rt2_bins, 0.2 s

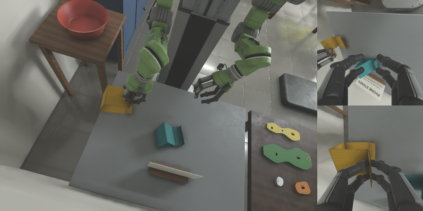R 452 -215 115, 9 -19 -98, -17 96 -21, 0, tips 18 -7 145, 18 5 145, -18 6 145, -18 -6 145. L 366 57 143, 31 -47 -82, 0 87 -50, 28, tips 19 22 147, 18 -22 147, -18 -22 147, -18 22 147. Base. Camera 789 -137 776, -45 5 -89, -23 96 17

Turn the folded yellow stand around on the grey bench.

0 128 128 129 128 128 107 255 128 128 128 128 128 128 128 128 128 128 128 128 129 124 127 133 126 117 183 128 131 128 128 125 128 128 125 128 128 131 128 128 128 128
